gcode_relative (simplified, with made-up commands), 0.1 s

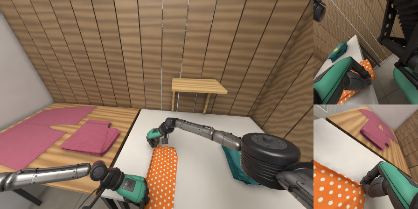R 532 103 823, -1 0 -100, 13 99 0, 0, tips 12 41 124, 22 49 125, 4 52 126, -13 47 121, -28 49 109. L 261 103 826, -1 -19 -98, 3 98 -20, 0, tips 16 -39 126, 23 -53 127, 7 -50 127, -13 -47 122, -28 -49 109. Base. Camera 126 14 1369, 84 13 -52, 15 -99 -1

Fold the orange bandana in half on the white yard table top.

T1 G91 G1 X0.3 Y1.0 Z-0.5
T2 G91 G1 X0.2 Y1.4 Z-0.4
